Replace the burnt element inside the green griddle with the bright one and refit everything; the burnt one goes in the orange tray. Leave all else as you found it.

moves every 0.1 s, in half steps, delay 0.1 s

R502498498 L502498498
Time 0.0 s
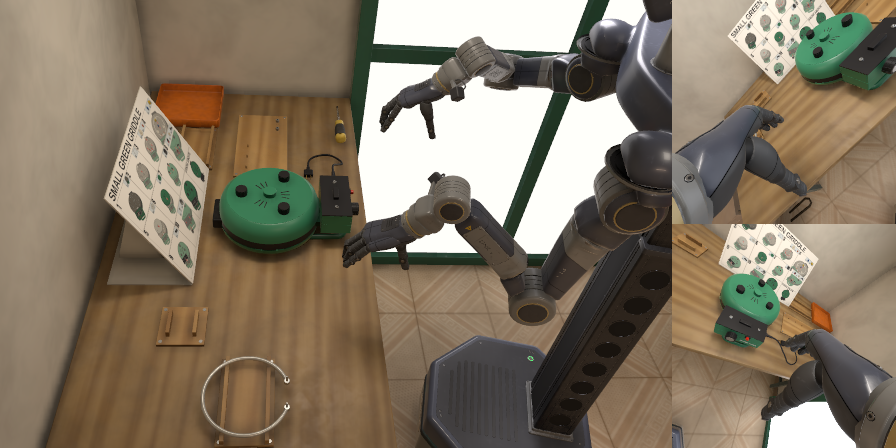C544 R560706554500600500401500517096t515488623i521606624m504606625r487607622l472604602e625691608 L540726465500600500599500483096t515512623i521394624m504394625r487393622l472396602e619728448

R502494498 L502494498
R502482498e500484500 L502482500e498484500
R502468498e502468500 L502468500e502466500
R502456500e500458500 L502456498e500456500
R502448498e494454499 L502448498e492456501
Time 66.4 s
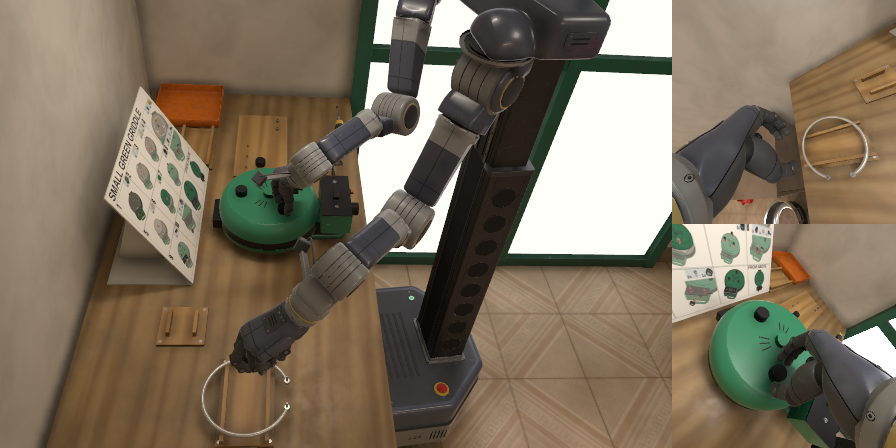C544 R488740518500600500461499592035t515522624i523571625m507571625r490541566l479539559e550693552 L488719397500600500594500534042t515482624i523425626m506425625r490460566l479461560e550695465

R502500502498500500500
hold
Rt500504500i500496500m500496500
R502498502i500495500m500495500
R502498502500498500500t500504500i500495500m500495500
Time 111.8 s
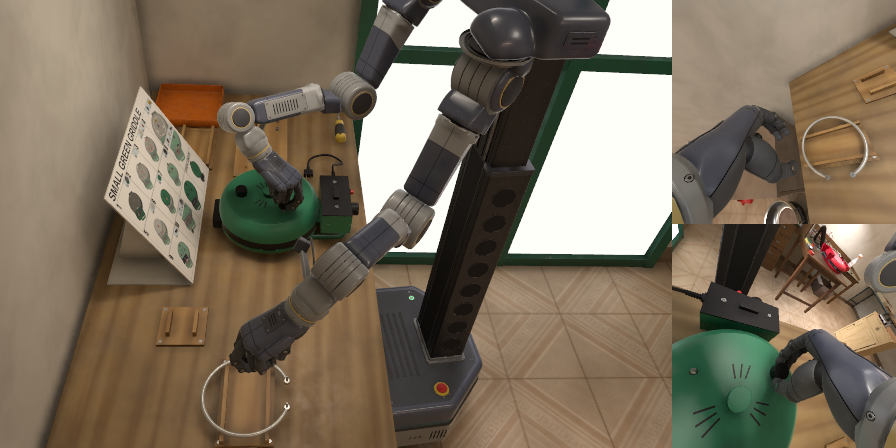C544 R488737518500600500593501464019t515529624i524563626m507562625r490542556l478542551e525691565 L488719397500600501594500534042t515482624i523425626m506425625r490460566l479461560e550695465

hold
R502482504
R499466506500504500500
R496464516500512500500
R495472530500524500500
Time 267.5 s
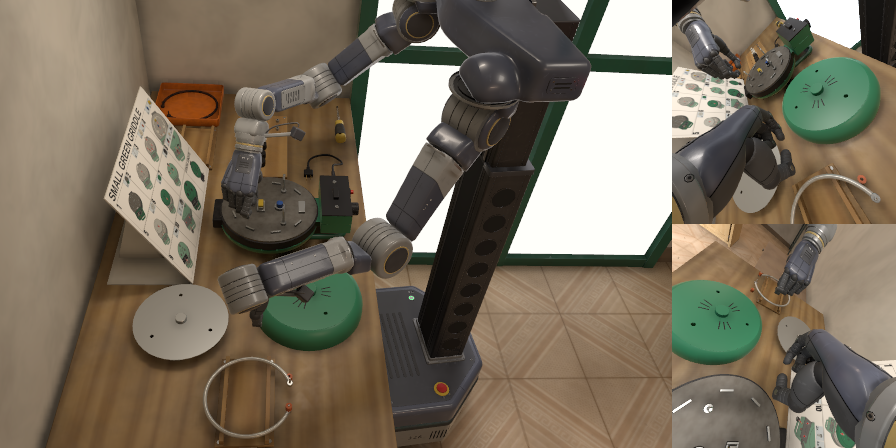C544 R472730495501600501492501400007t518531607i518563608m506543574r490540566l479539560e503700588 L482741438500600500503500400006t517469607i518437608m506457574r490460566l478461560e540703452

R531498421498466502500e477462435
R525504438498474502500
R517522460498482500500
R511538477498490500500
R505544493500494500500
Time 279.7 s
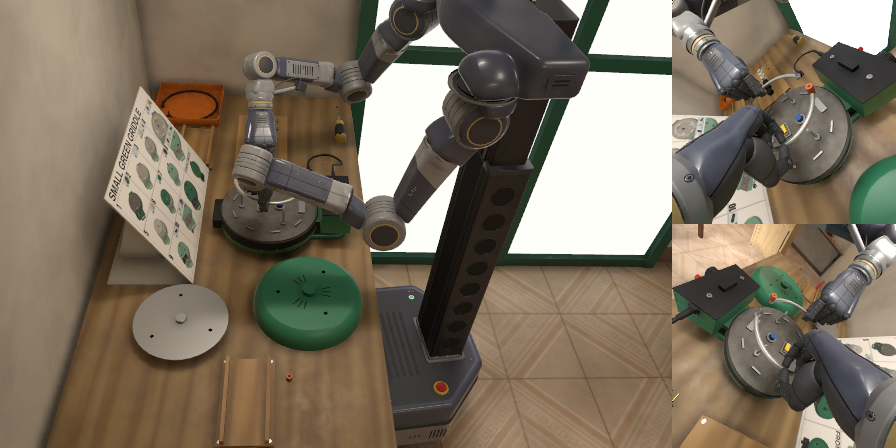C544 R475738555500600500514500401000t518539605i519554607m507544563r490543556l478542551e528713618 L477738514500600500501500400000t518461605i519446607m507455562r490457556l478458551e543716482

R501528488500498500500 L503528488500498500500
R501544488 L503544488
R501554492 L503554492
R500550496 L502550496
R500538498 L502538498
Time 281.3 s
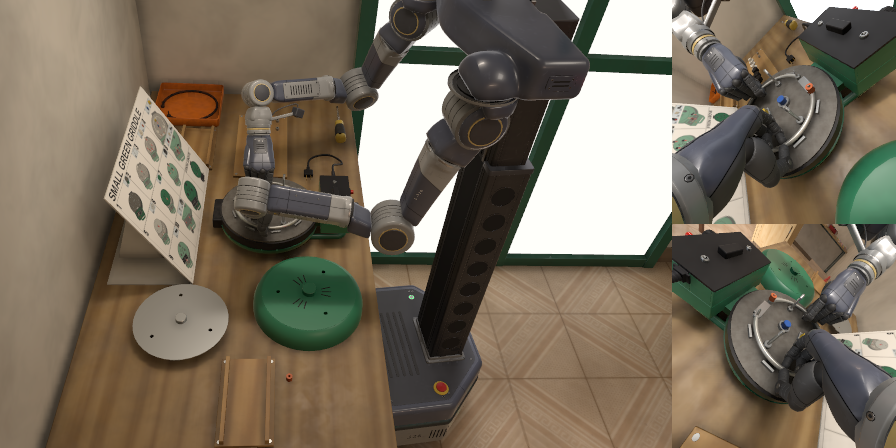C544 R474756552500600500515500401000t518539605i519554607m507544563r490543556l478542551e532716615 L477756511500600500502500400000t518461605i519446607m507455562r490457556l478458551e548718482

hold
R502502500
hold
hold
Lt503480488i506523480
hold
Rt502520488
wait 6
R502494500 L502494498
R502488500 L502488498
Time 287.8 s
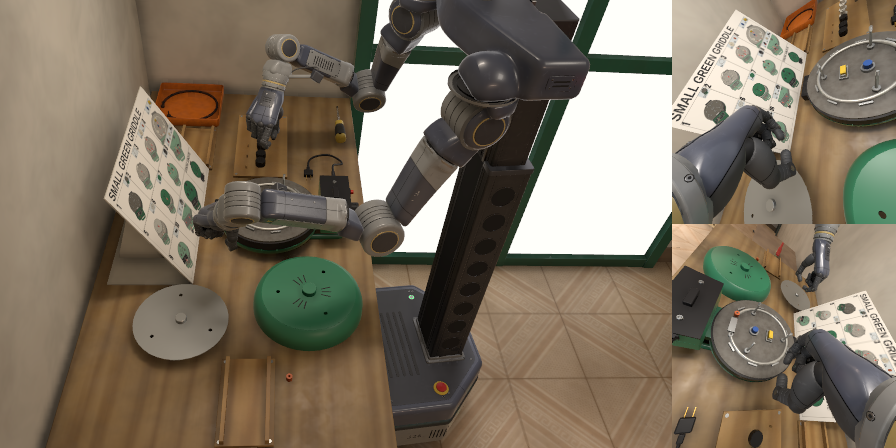C544 R476729563500600501471500404007t517531606i518563608m506543574r490540566l478539560e539718616 L455737476501600501571500429008t518469606i518436608m507456574r490460566l479461559e539712475

L451532420500448502500
R502498500 L453532420500448502500
L456530425498452502500
L461526433498458502500
L471518450498468502500
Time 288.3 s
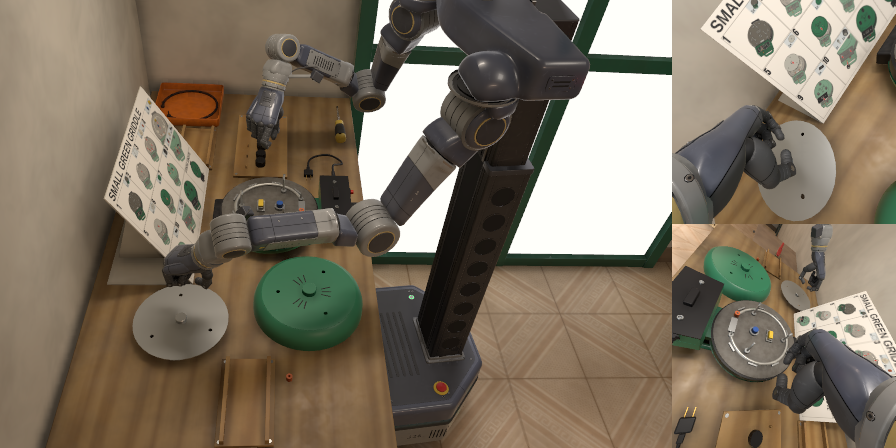C544 R476729563500600501471500404007t517531606i518563608m506543574r490540566l478539560e539718616 L443746456501600501594500466008t518469606i518436608m507456574r490460566l479461559e536710472

L481512470498478502500
L491504487
hold
L502498500500500500500
hold
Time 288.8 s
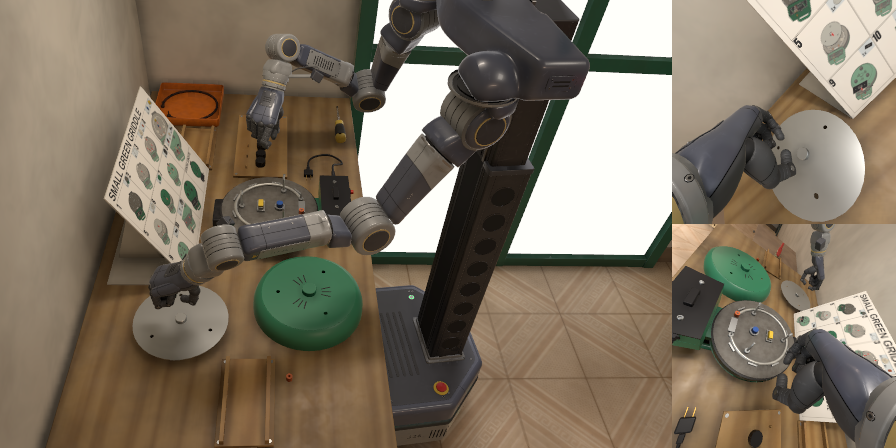C544 R476729563500600501471500404007t517531606i518563608m506543574r490540566l478539560e539718616 L438749448500600500599500483008t518469606i518436608m507456574r490460566l479461559e533707471

hold
hold
hold
R502500500
R502500498
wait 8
Rt500499501i500501501
Rt501493508i499508509m500501509
Rt501480516i500522516m499510530
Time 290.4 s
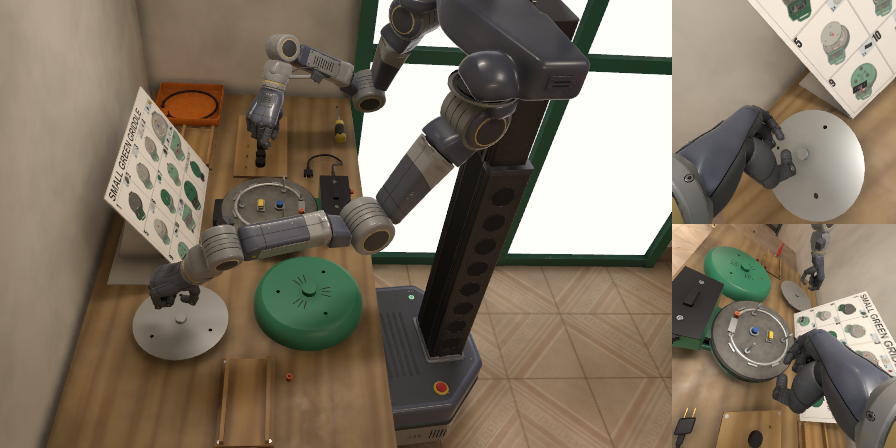C544 R476729563500600501471500404007t517531607i518563609m506543574r490540566l478539560e539718616 L438749448500600500599500483008t518469606i518436608m507456574r490460566l479461559e533707471

Rt500467516i503534514m498538546
Rt498468508i504532505m500553539
Rt498478501i505518499m501549519
Rt498489498i504507499m502529503
Rm501513499
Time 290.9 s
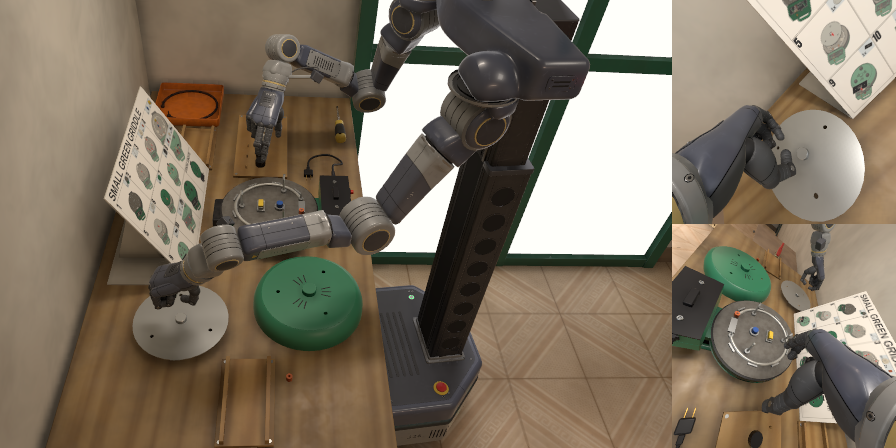C544 R476729563500600501471500404096t516491624i522605624m506598626r490540566l478539560e539718616 L438749448500600500599500483008t518469606i518436608m507456574r490460566l479461559e533707471

hold
Rt499499500 Lt500500501i500500501
Lt500505507i499493509m499500508
Lt500519516i499480516m498490530
Lt499532517i504466514m498465546
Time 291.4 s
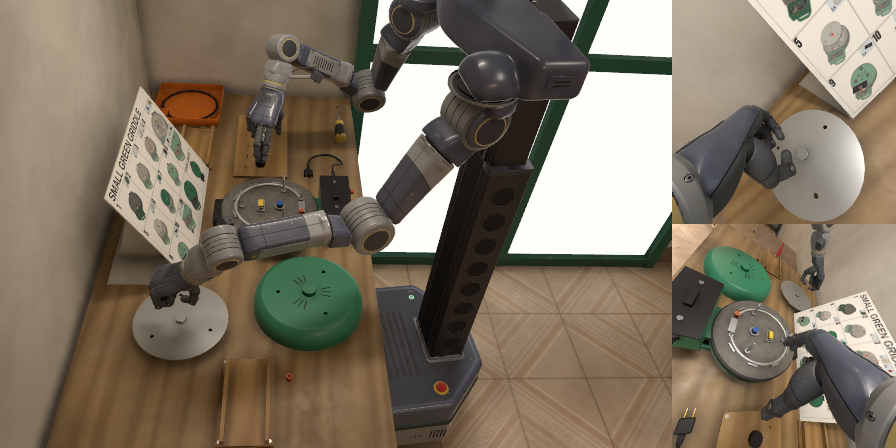C544 R476729563500600501471500404096t515488623i523606624m506606625r490540566l478539560e539718616 L438749448500600500599500483013t518472611i517431615m506457580r490460566l479461559e533707471

Lt498535509i504470506m498445539
Li506480499m501450519
Lt498512498i504492499m502470504
Lm502488500
hold
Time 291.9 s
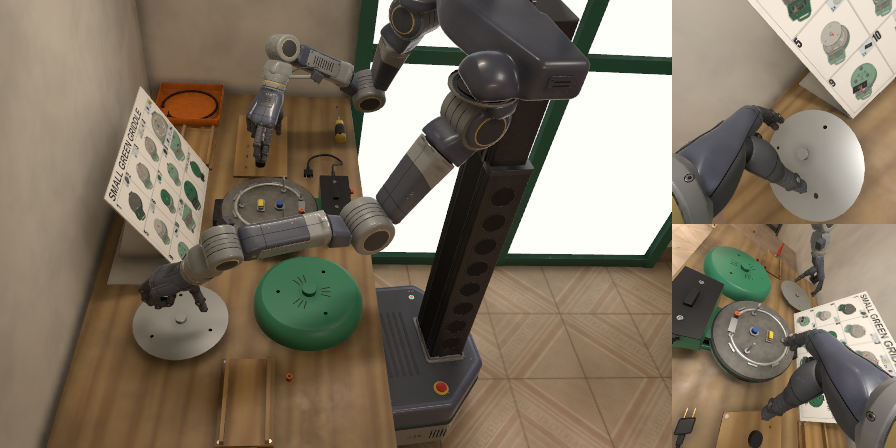C544 R476729563500600501471500404096t515488623i523606624m506606625r490540566l478539560e539718616 L438749448500600500599500483096t515511623i523394624m506396626r490460566l479461559e533707471

Rt500502501i500495501m500497500 Lt500498500i500505501m500502499
R501502512500504500500t500510501i500486501m500489500 L515500496500496500500t500489501i500514501m500511500
R499504528500510500500t500511501i500486501m500487500 L530502487500494500500t500486501i500514501m500512500
R494508550500520500500t500513500i500488500m500488500 L544502481500492500500t500486501i500511500m500513500
R492514570500530500500t500512500i500489500m500488500e537510496 L555502476500490500500t500487500i500511500m500512500
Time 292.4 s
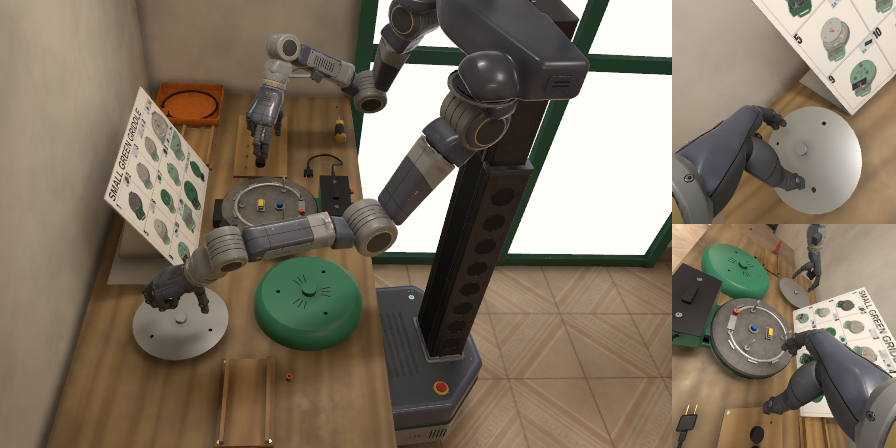C544 R475730566500600501468500405083t515497624i523593626m506596625r490540566l478539560e541719616 L441749446500600500599500485082t515502624i523407626m506404625r490460566l479461559e536709471

R488520583500538500500t500513500i500489500m500488500e543510491 L561504473500490500500t500487500i500511500m500512500
R485524593500542500500t500514500i500489500m500488500 L562506471500490500500t500487500i500511500m500512500
R485526597500542500500t500512500i500488500m500488500 L560506471500490500500t500489500i500512500m500512500
R487528597500542500500t500510500i500489500m500488500 L560506473500490500500t500490500i500512500m500512500
R485528597500542500500t500509500i500494500m500495500 L560506473500490500500t500491500i500508500m500512500
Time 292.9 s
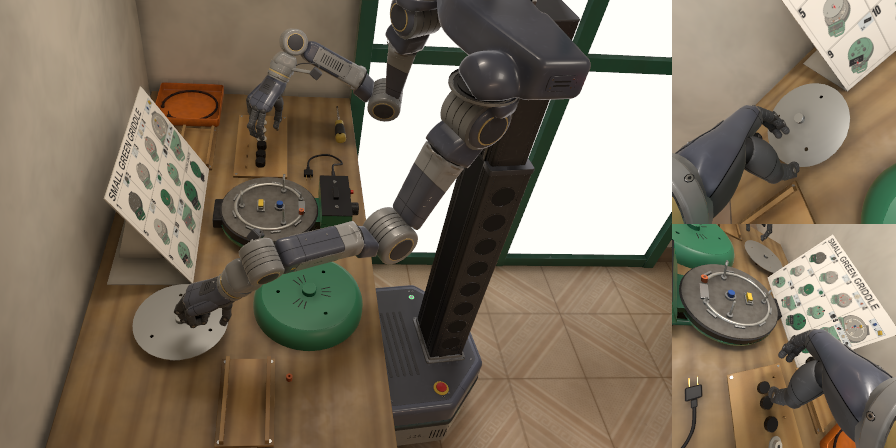C544 R471736589500600500437500423045t515516624i523576626m506578625r490540566l478539560e552722612 L457751439500600500600500495044t515483625i523424626m506423625r490460566l479461559e547716473

R485528597502542500500t500502500i500497500m500495500 L561506473500488500500t500492500i500506500m500505500
R485528597502544500500t500503500 L561504473500488498500t500497500m500504500
R487528597500544500500t500505499i500495499m500497499 L560504473500490498500
R487528597502542500500t500501500i500499500m500499500 L560506471500490500500t501490497i500506498m500507498r500500498l500499499
R485526597502542500500t501506499i500497499m500496499r500500499e500496516 L560506471500490500500t500498500i500501500m500501500r499500500l500499500
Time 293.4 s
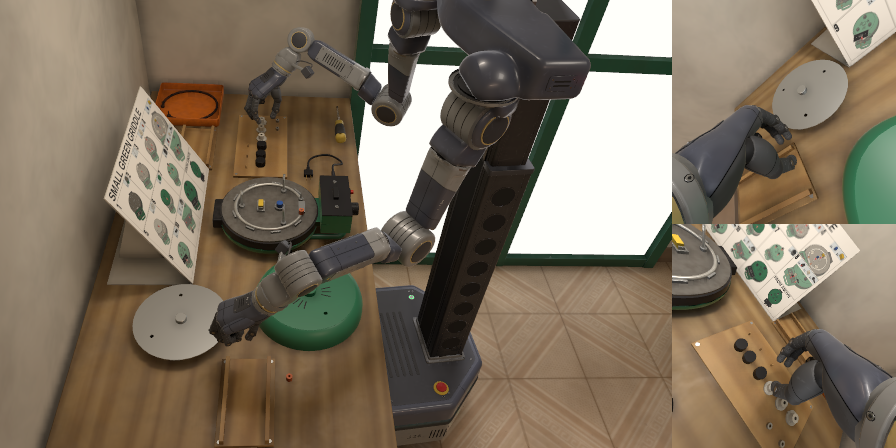C544 R467745619501600499409500459027t515526624i523567625m506568625r490540566l478539560e555723609 L475753430500600500600500507024t515473624i523434626m506434625r490460566l479461559e559721477

R486524591502540500500t500499500i500502500m500500501r500501500e498496520 L561504473500490500500i500499500r500500501
R489524581500536502500r500500501e496496516 L561504473500490500500r500500501l500500501
R491518561500526502500r500500501 L560506473500488500500
R495510540502518500500 L560506471500488498500
R498504520502510500500 L551506476500492498500
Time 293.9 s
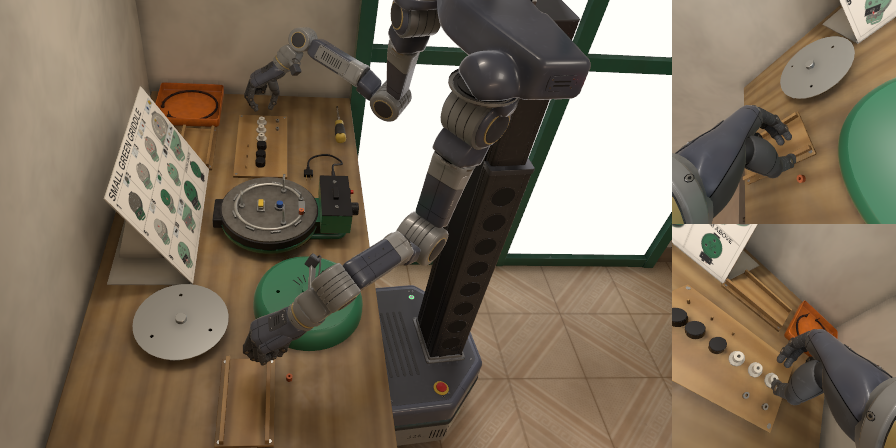C544 R463751639500600499401500488028t515525624i523568625m506568626r490540567l478539560e555722613 L490754423499600500599501516021t515471625i523435625m506435625r490460566l479461560e565723480

R499500506 L539502480500494500500
L525502489500496500500
hold
hold
hold
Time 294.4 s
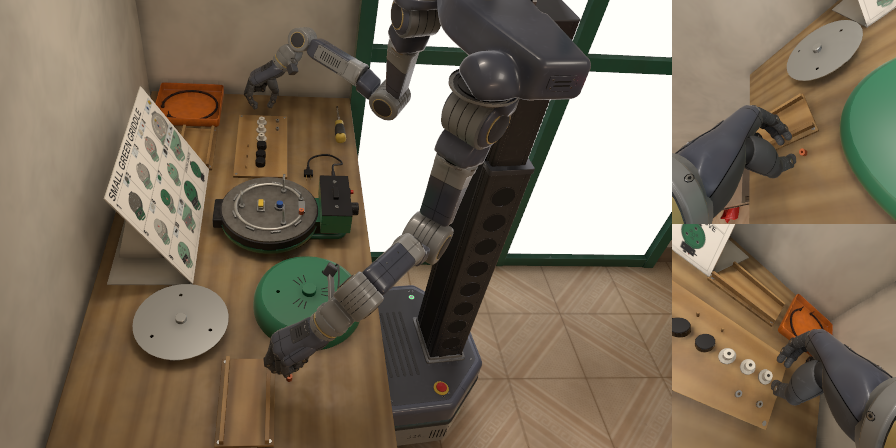C544 R463752642500600500400500493028t515525624i523568625m506568626r490540567l478539560e554721614 L499755419500600500598500521021t515471625i523435625m506435625r490460566l478461560e567724482

hold
hold
hold
hold
L500500498
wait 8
L502512500
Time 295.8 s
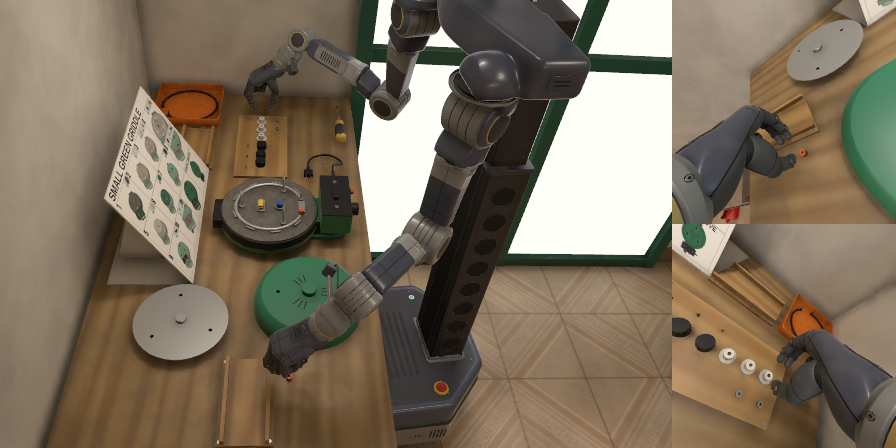C544 R463752642500600500400500493028t515525624i523568625m506568626r490540567l478539560e554721614 L499755418500600500598500521021t515471625i523435625m506435625r490460566l478461560e567723481

L502528502
L502542504
L502548504
L504540502
L502526500
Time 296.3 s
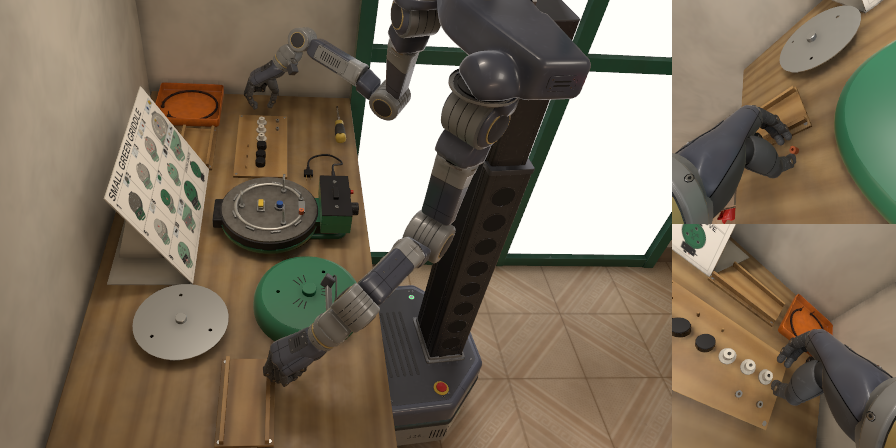C544 R463752642500600500400500493028t515525624i523568625m506568626r490540567l478539560e554721614 L499766419500600500598500521021t515471625i523435625m506435625r490460566l478461560e569724483

L502512500
L502506500
Lm501497501
Lm501496501
Lt500495500i500504500m501502501
Lt500494500m500503501
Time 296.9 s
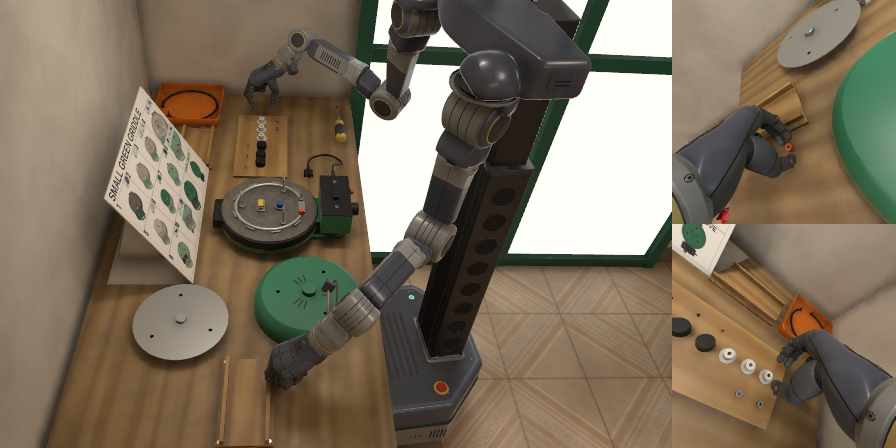C544 R463752642500600500400500493028t515525624i523568625m506568626r490540567l478539560e554721614 L499767419500600500598500521019t515470625i523436625m506438625r490460566l478461560e570724484

Lt500494500i500505500m500504500
L500500500t500494500i500505500m500506500
Lt500494500i500505500m500505500
Lt500494500i500505500m500505500
L502500500500498500500t500498499i500501500m500506500
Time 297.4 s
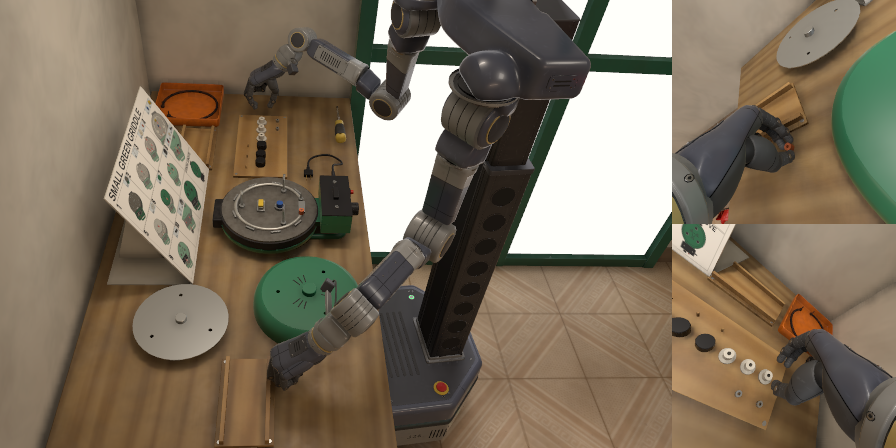C544 R463752642500600500400500493028t515525624i523568625m506568626r490540567l478539560e554721614 L499767419500600500598500521006t515465626i524442626m507445626r490460566l478461560e569724483

Lt501492497i499503498m500502498r500500499l500500499
Lt501487495i499506497m499504497r500500497l500500497
Lm499502498l501500497
Lr500500497
Lt502490497m500503498r500500497l501499498
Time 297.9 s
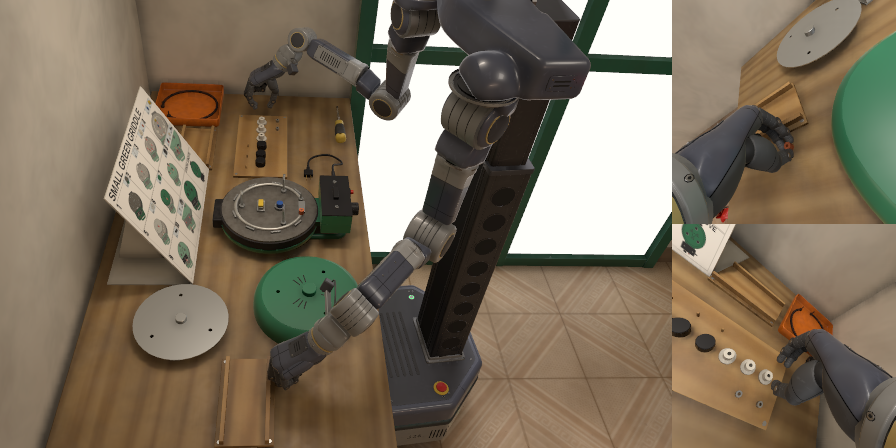C544 R463752642500600500400500493028t515525624i523568625m506568626r490540567l478539560e554721614 L499767419500600500598500522003t514462624i524442625m506446625r490460563l479461557e569724484

L502496500m500504498l501499498
L502486500r500500497l500500498
L500472498500502500500i498507498r500500497l500500498
L500460498l500500498
L502448500t503490497i498508497m500502499r500499497l500499498
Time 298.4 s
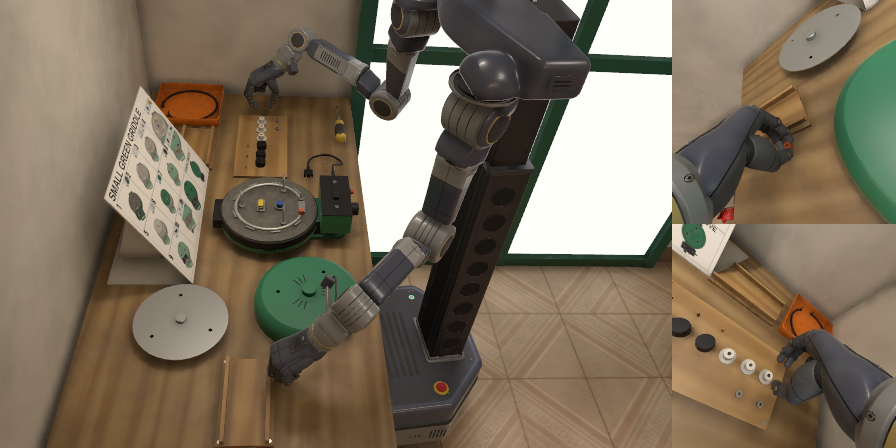C544 R463752642500600500400500493028t515525624i523568625m506568626r490540567l478539560e554721614 L499763419500600500598500521001t514461624i524442625m506448624r490460559l479460554e569724483

L502432502l500499498
L501420508500502500500i498509497
L501426526500510500500r500499499l500499499
L503440547500518500500t503488496
L502460569500524500500t503487496i497510497m500503499r499499499
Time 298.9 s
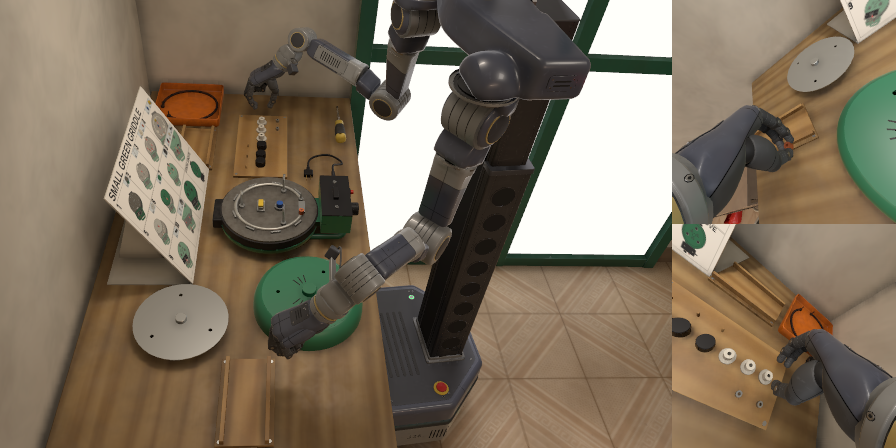C544 R463752642500600500400500493028t515525624i523568625m506568626r490540567l478539560e554721614 L498744423500600499599500516001t514461624i525442626m506448624r490459557l478458551e566723481

L500474585502530500500i497510496r499499499
L501480597502536500500t503488496i497511496r500498499
L502480605500540500500
L500480609500540500500
L500480609502540500500
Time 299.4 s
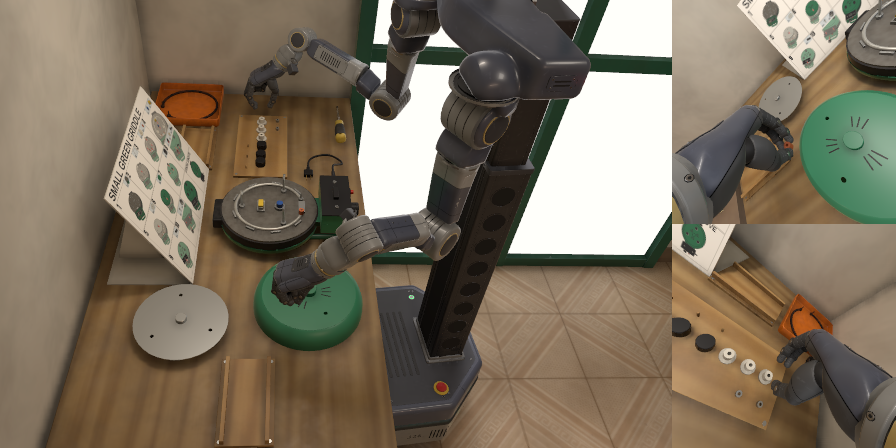C544 R463752642500600500400500493028t515525624i523568625m506568626r490540567l478539560e554721614 L498737452500600499598500480001t514461624i524442626m506448624r490457556l478458551e573724487

L500480607502540500500
L502480607502540500500
L502480609502540500500
L500480609502540498500
L500482607500540498500
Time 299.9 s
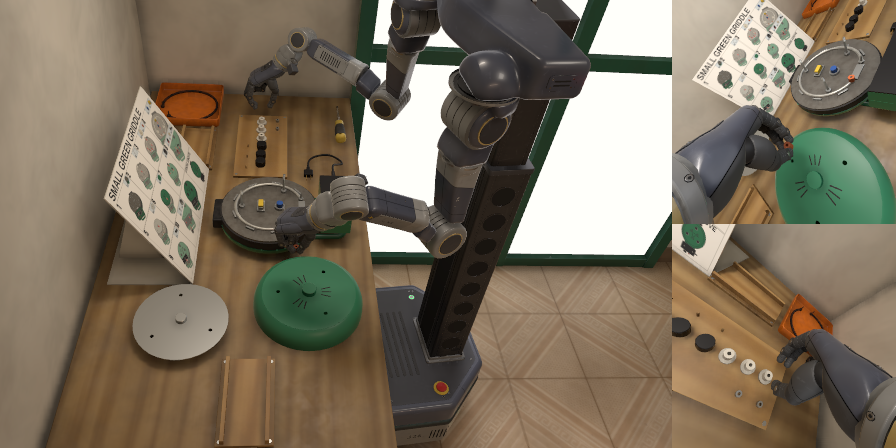C544 R463752642500600500400500493028t515525624i523568625m506568626r490540567l478539560e554721614 L498732480500600499585500447001t514461624i524442626m506448624r490457556l478458551e575725488

L500486607500540500500
L502492609502540500500
L502496609502540500500m500501499
L500498609502540502500
L500500609502538500500
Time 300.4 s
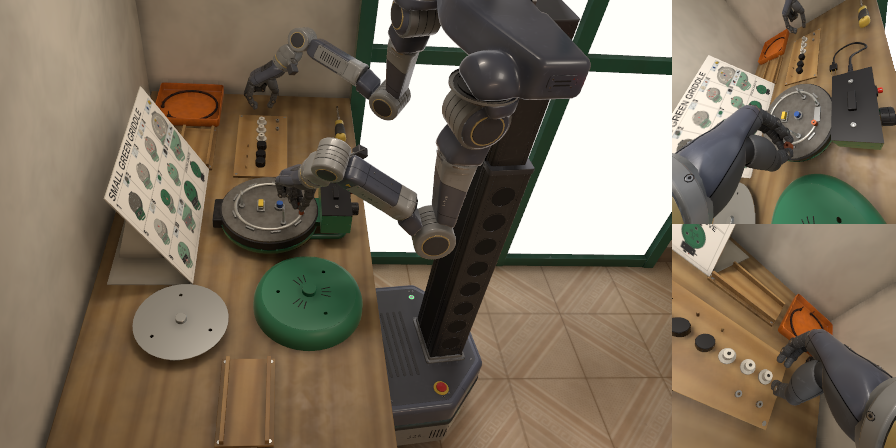C544 R463752642500600500400500493028t515525624i523568625m506568626r490540567l478539560e554721614 L498729511500600499558499419001t514461624i524442626m506448624r490457556l478458551e571724487

L500500605502536500500
L501500597502536500500
L501504579502530500500
L501510559502522500500
L502530534502512502500
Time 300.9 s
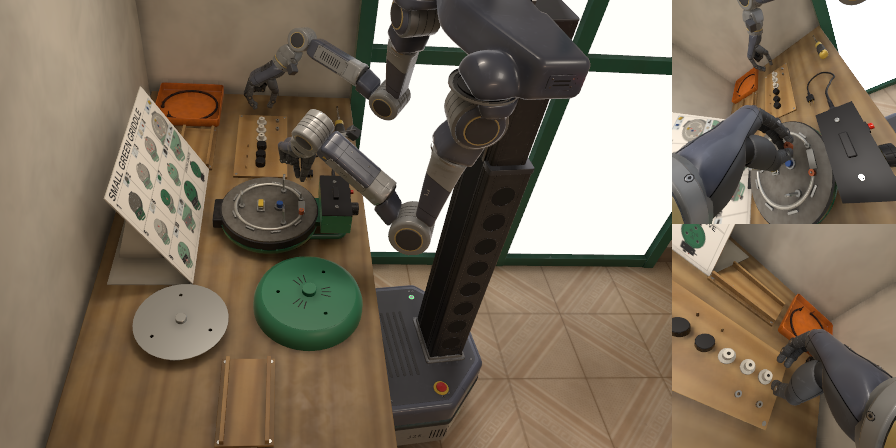C544 R462752642500600500400500493028t515525624i523568625m506568626r490540567l478539560e554721614 L497730537500600500529499404001t514461624i524441626m506448624r490457556l478458551e560722487

L504548517502506502500
L504550504t504488496i498512495m500501500
L502542498500500500500
L500524496
hold
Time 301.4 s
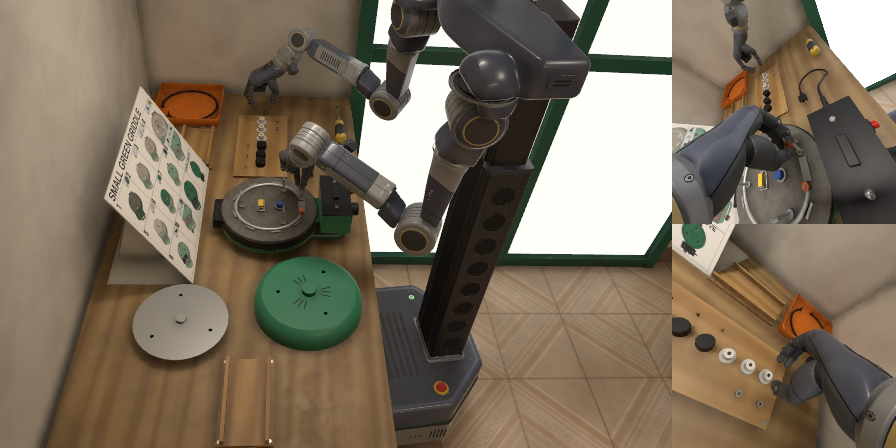C544 R463752642500600500400500493028t515525624i523568625m506568626r490540567l478539560e554721614 L497742541500600500525500403001t514461624i525442625m506447624r490457556l478458551e564723487

hold
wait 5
L504498498
hold
hold
hold
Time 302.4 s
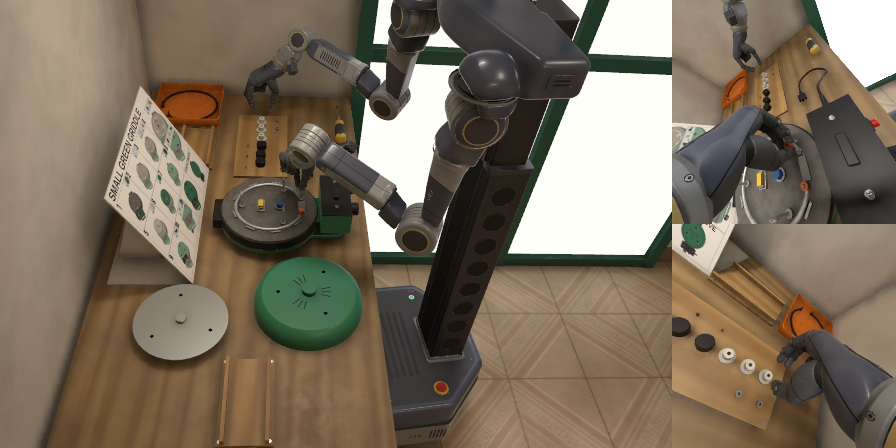C544 R463752642500600500400500493028t515525624i523568625m506568626r490540567l478539560e554721614 L498742540500600500525500403001t514461624i525442625m506447624r490457556l478458551e564723487

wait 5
L500508498
L498518498
L498518498
L500514498
L502508498
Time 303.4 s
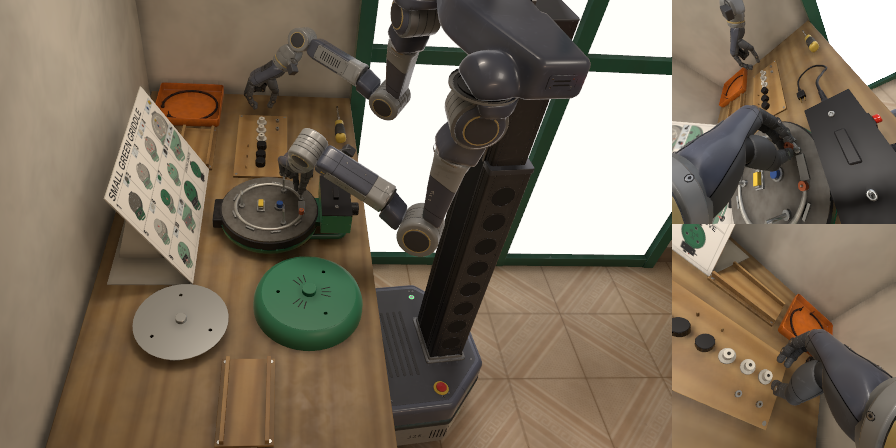C544 R463752642500600500400500493028t515525624i523568625m506568626r490540567l478539560e554721614 L497746540500600500525500403001t514461624i525442625m506447624r490457556l478458551e565724487

hold
L502500498
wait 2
L504502498
L504506498t505488496m500501500
L502506498
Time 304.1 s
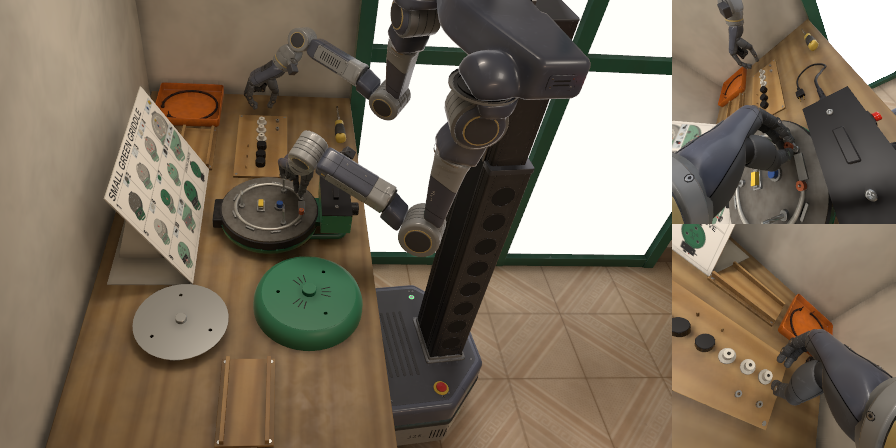C544 R463752642500600500400500493028t515525624i523568625m506568626r490540567l478539560e554721614 L497747540500600500525500403001t515461624i525442625m506447625r490457556l478458551e566724487

L502506498
hold
Lt504492497i497508497m501500500
hold
hold
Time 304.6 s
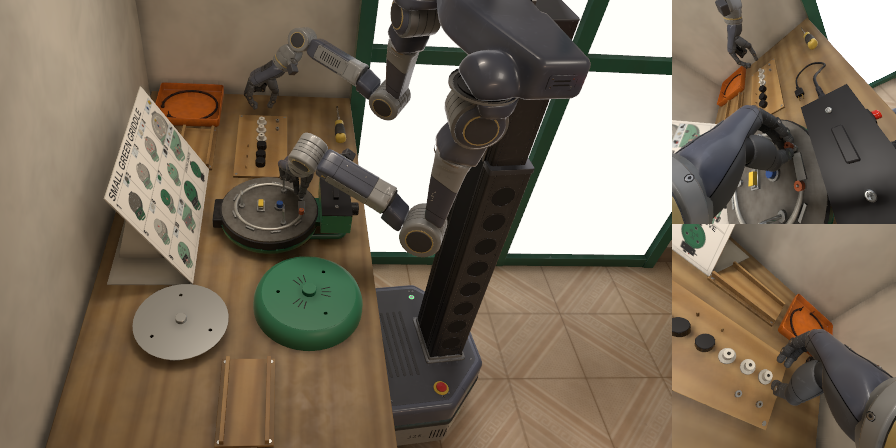C544 R463752642500600500400500493028t515525624i523568625m506568626r490540567l478539560e554721614 L497748540500600500525500403002t516461624i524441625m507447625r490457556l478458551e567724487

Lm500499500
hold
L502500498
hold
Lt501490497i498511496
hold
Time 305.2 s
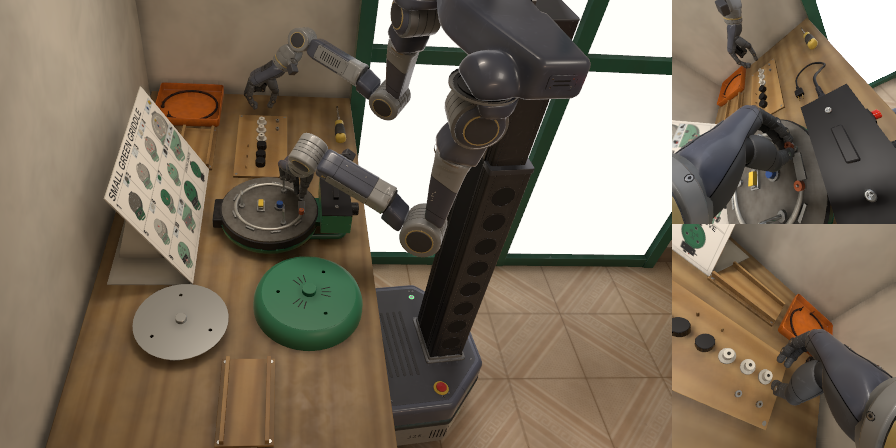C544 R463752642500600500400500493028t515525624i523568625m506568626r490540567l478539560e554721614 L497748540500600500525500403002t517461624i524441626m506448624r490457556l478458551e567724487

hold
hold
hold
L502504500t502490496
L502510500t502489496i498512496m500501500
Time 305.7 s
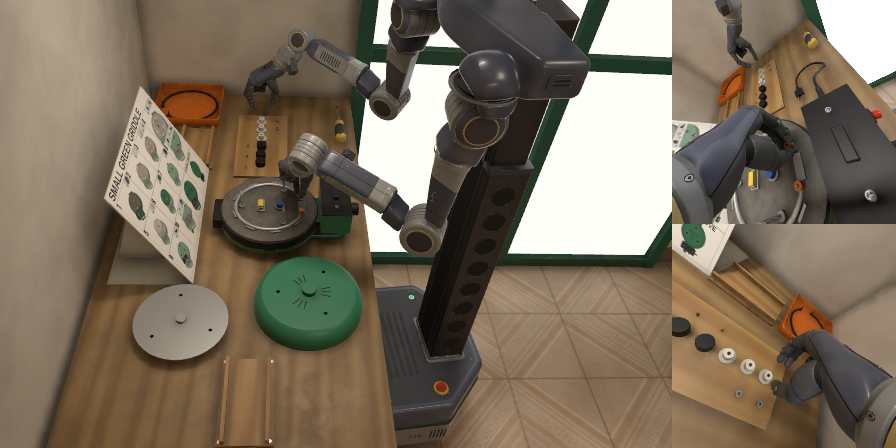C544 R463752642500600500400500493028t515525624i523568625m506568626r490540567l478539560e554721614 L497748540500600500525500403002t515461624i524441625m506447624r490457556l478458551e567724487

L502512498
L502510498
hold
Lt503489496
L502500498t504488496i497512495
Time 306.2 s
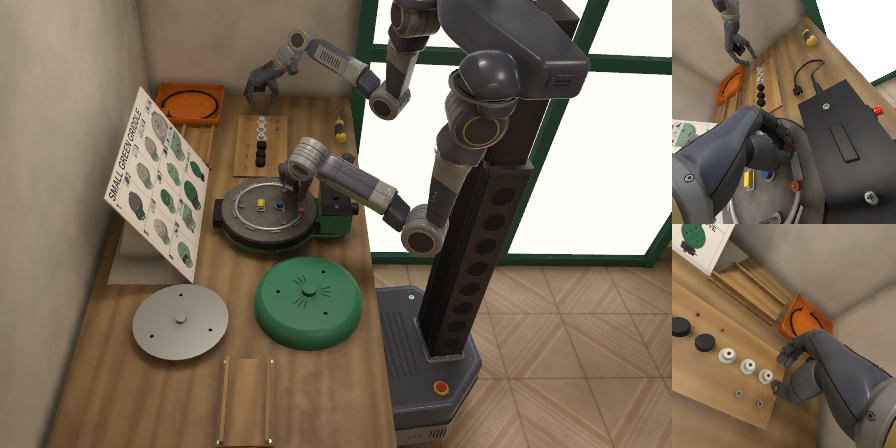C544 R463752642500600500400500493028t515525624i523568625m506568626r490540567l478539560e554721614 L497750540500600500525500403001t515461624i524442626m506447625r490457556l478458551e567724487

hold
hold
R500512498 Lt502494498i498506498
R498528500 Lt500499500i500500501m500499500
R498540500 Lt500501500i500498500m500498500
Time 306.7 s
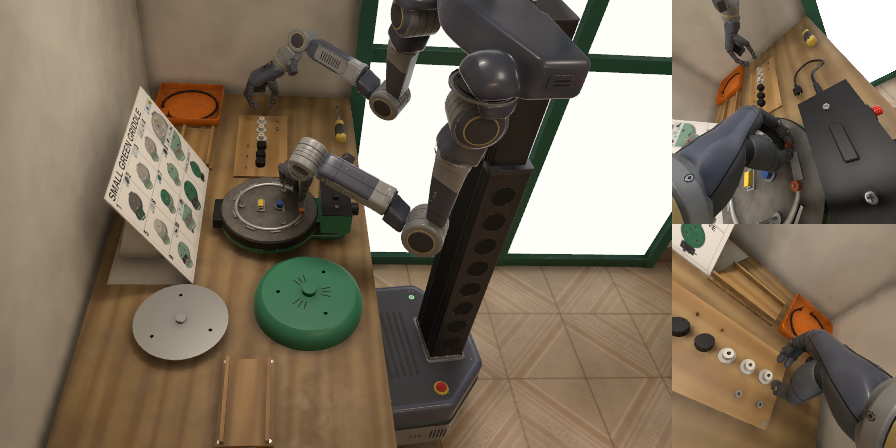C544 R462753642500600500400500493028t515525624i523568625m506568626r490540567l478539560e554722614 L497750540500600500525500403001t515461624i524442625m506447625r490457556l478458551e568724487

R500546500 Lt500503500i500498500m500497500
R500540498 Lt500504499i500497499m500495500
R502526498 Lt500508500i500493500m500488501r500501502l500501501
R502512498 Lm500489501r500504504l500500503
Lt500505501i499498500m500493501r500501505l500501503
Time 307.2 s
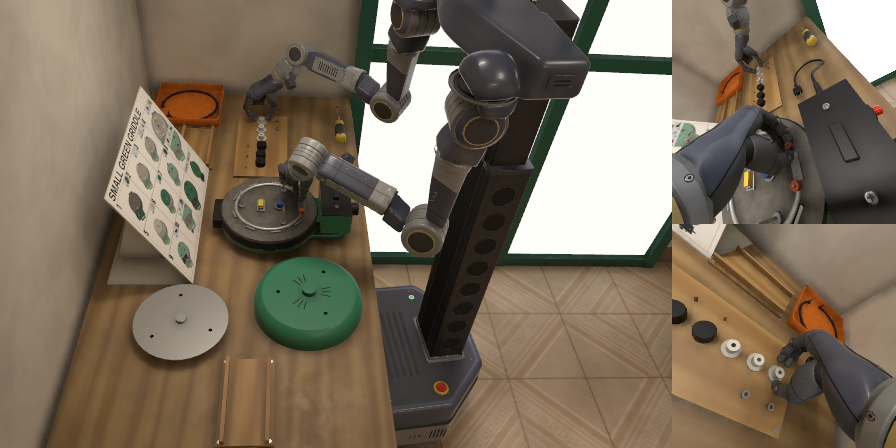C544 R462764642500600500400500492028t515525624i523568625m506568626r490540567l478539560e555722611 L497751540500600500525500403012t515466624i525437625m506441625r490457556l478458551e568724487

Lm500498500r500501503l501502506
L502496498r499499504
L502488498r499500504l500500503
L502476498l500500502
L502464498r500500502
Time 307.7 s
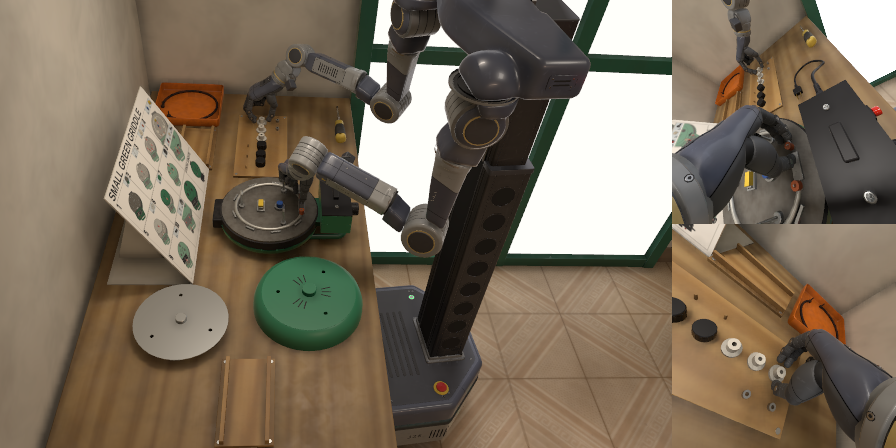C544 R462764642500600500400500493028t515525624i523568625m506568626r490540567l478539560e555722611 L497749540500600500525500403022t515471625i524435626m506434625r490459564l478460558e567724487

L502454498
L502442498r500501501
L500434496
L492444485500496500500r500501501
L483462470500490500500
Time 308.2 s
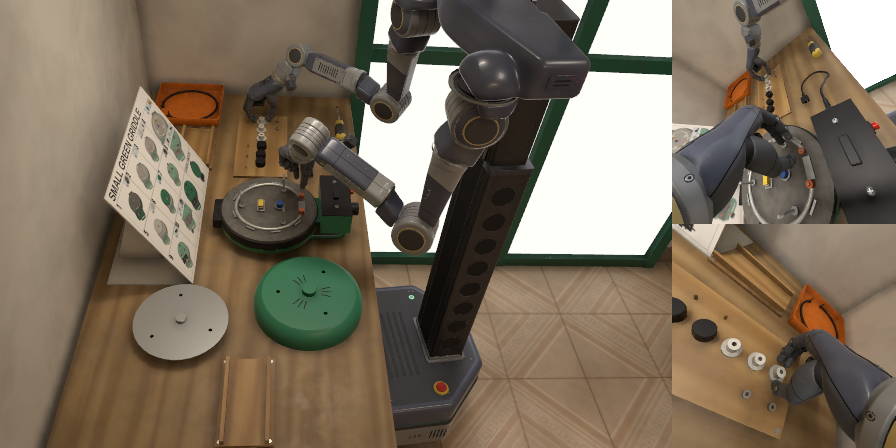C544 R462764642500600500400500493028t515525624i523568625m506568626r490540567l478539560e555722611 L497734540500600500525500403022t515471625i524435626m506434625r490460565l478461559e559722487

L475480455500484500500
L465494440500480500500
L454500424500474500500
L448502411500470500500
L444504407500468500500
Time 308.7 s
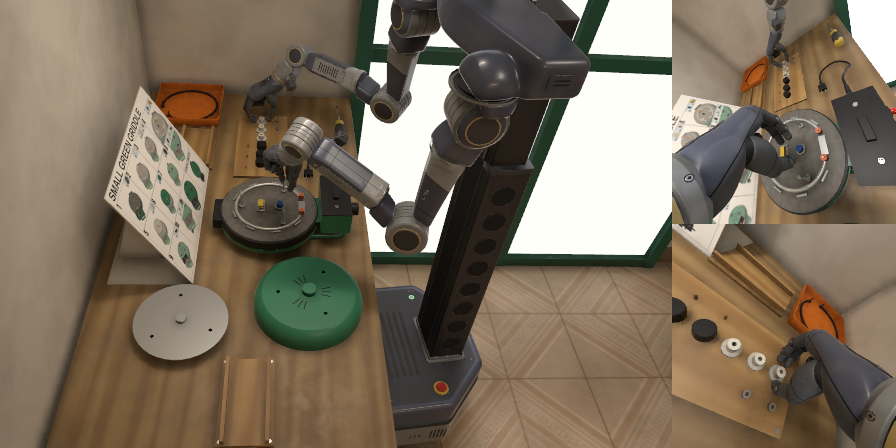C544 R462764642500600500400500493028t515525624i523568625m506568626r490540567l478539560e555722611 L488731526500600500541500409022t515471625i524435626m506434625r490460566l478461559e557722486

L442502407500468500500
L442500405500468502500
L444502405500466502500
L444506407500466500500
L444510409498468500500
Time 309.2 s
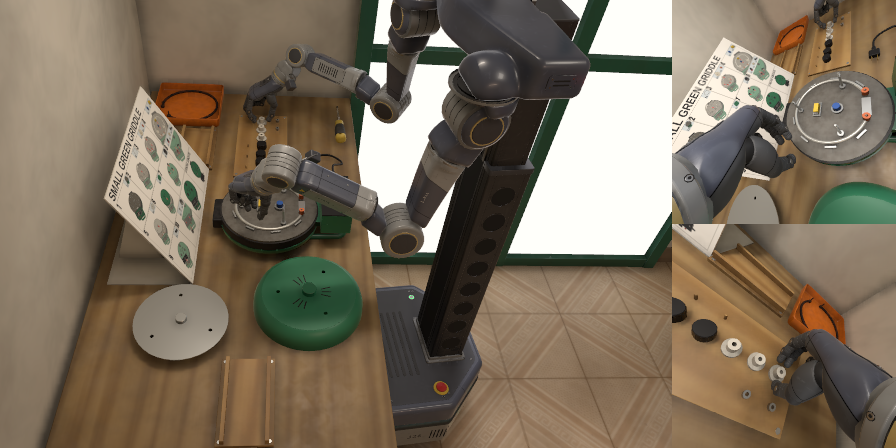C544 R462764642500600500400500493028t515525624i523568625m506568626r490540567l478539560e555722611 L472732500500600501567501426022t515471625i524435626m506434625r490460566l478461559e552720482

L444520409498468502500
L446528409500468502500
L448532411500468500500
L448532413498468500500
L446534413498468502500
